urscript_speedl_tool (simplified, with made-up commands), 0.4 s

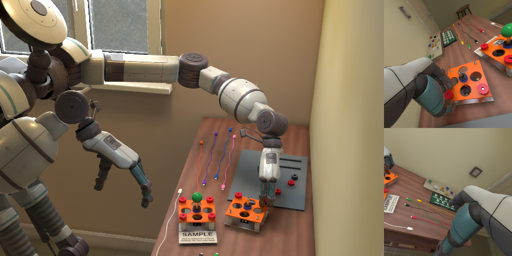R -170 741 1108, 0 100 0, 92 0 -40, 119, tips 21 -14 152, 30 130 154, 6 130 155. L 254 986 1442, 0 100 -2, 2 2 100, 31, tips 22 -32 153, 34 -83 155, 9 -84 154. Base. Camera 1059, 0 45 89, 100 -1 0

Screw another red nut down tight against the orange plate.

right: speedl(in_tool([0.000, 0.000, 0.000, 0.00, 0.00, 0.00]), a=5)
right: rq_move(0)
right: set_thumb([0.000, 0.000, 0.000])
right: set_index([0.000, 0.000, 0.000])
right: set_middle([0.000, 0.000, 0.000])
left: speedl(in_tool([-0.007, 0.011, -0.067, 0.00, 0.00, -0.10]), a=5)
left: rq_move(194)
left: set_thumb([0.000, 0.000, 0.000])
left: set_index([0.000, 0.000, 0.000])
left: set_middle([0.001, 0.003, 0.001])
set_base([0.000, 0.000, 0.000])
